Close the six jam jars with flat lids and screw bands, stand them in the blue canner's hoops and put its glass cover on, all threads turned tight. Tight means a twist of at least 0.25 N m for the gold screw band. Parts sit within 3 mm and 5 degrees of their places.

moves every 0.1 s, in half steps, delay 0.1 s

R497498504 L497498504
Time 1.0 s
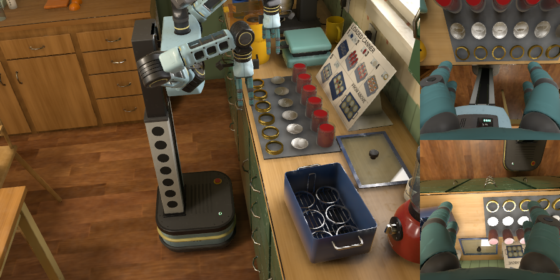C540 R510719570500600500496500600112t519434631i519566631m481566631r481434631e437683557 L543720655500600500504500400112t519566631i519434631m481434631r481566631e508679721

R497496504 L497496504
R496488502e502488499 L497488504e501490497
R496476502e502476499 L496476502e501476497
R498462501e502462499 L496462502e501462497
R497448504e502452499 L496450502e501454497
R497436504e503444501 L497438504e498448496
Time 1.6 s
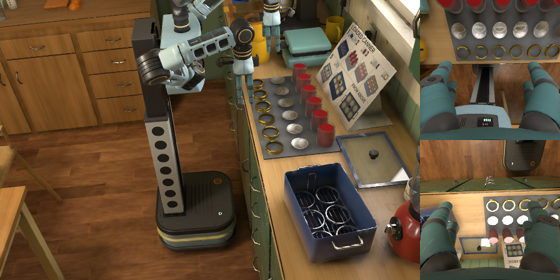C540 R510716570500600500496500600112t519434631i519566631m481566631r481434631e437680557 L543716655500600500504500400112t519566631i519434631m481434631r481566631e508675721

R497432504e503442501 L499434503e497444495
R499438503e503444501 L499438503e498444496
R498444501e502446499 L496444502e501446497
R498446501e502446499 L496446502e502448499
R496444502e500446500 L496446502e501448497
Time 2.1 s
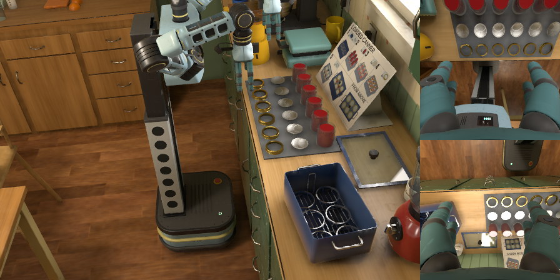C540 R510703570500600500496500600112t519434631i519566631m481566631r481434631e437668557 L543704655500600500504500400112t519566631i519434631m481434631r481566631e508664721

R497446504e500448500 L497446504e501448497
R497446504e500448500 L497446504e499448498
R497450504e502448499 L497448504e502448499
R497444504e502446499 L496444502e501446497
R496444502e502446499 L496446502e501446497
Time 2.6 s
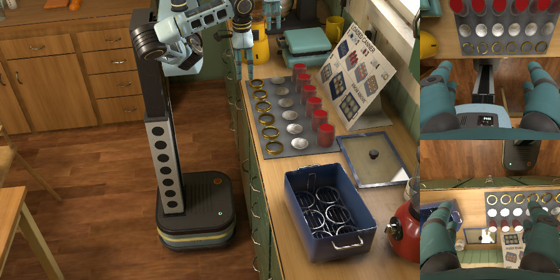C540 R510692570500600500496500600112t519434631i519566631m481566631r481434631e437657557 L543692655500600500504500400112t519566631i519434631m481434631r481566631e508653721

R496444502e502446499 L496446502e501446497
R496446502e500446500 L497446504e501446497
R497446504e502446499 L497446504e501448497
R497446504e502448499 L497448504e501448497
R497448504e502448499 L497448504e501450497
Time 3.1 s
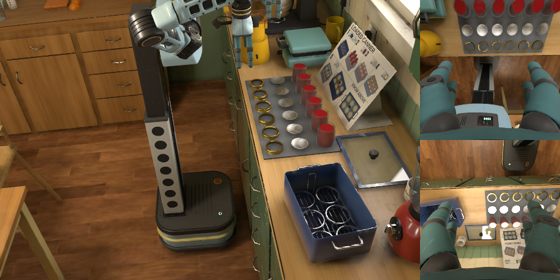C540 R510680570500600500496500600112t519434631i519566631m481566631r481434631e437646557 L543681655500600500504500400112t519566631i519434631m481434631r481566631e508641721

R497450504e502448499 L499448503e501450497
R496454502e499450498 L498454501e503450501
R496464502e498458496 L496466502e503458501
Re501474497 L496480502e503472501
R497490504
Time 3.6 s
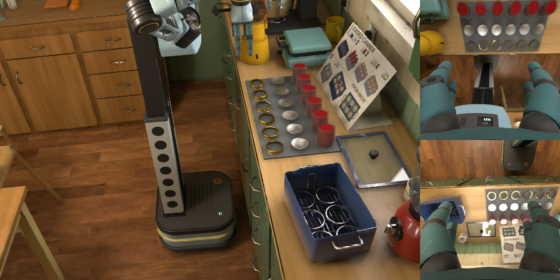C540 R510670570500600500496500600112t519434631i519566631m481566631r481434631e437635557 L543671654500600500504500400112t519566631i519434631m481434631r481566631e508630721

L497496504
hold
hold
E503500
E518498
E544495
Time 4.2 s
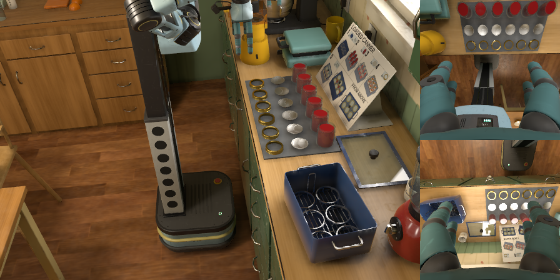C540 R510669570500600500496500600112t519434631i519566631m481566631r481434631e437634557 L543670654500600500504500400112t519566631i519434631m481434631r481566631e508629721

E577491
E608488
E634485
E652483
E661482
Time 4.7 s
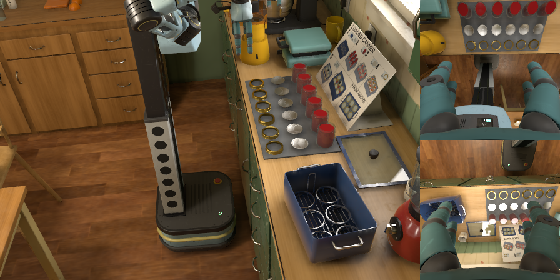C540 R510669570500600500496500600112t519434631i519566631m481566631r481434631e437634557 L543670654500600500504500400112t519566631i519434631m481434631r481566631e508629721

E659482
E648483
E628485
E600489
E566493
